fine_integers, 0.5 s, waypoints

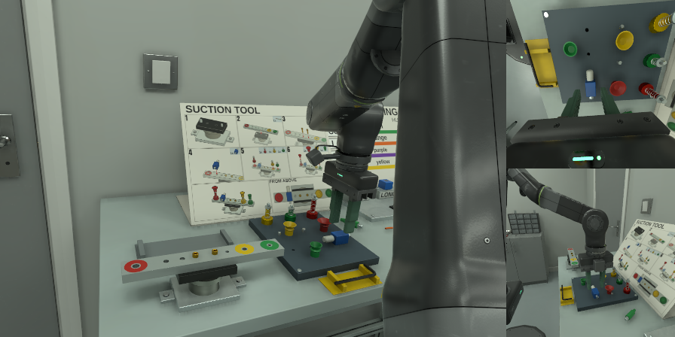R 537 -241 64, 0 0 -100, 100 5 0, 37. Base. Camera 18 194 364, 88 -38 -29, -37 -92 7
53748,-24107,6417,21685,22701,73,3735,0,0,0

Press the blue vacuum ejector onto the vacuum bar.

53842,-24225,5134,22074,22391,-22,3735,4,-4,2
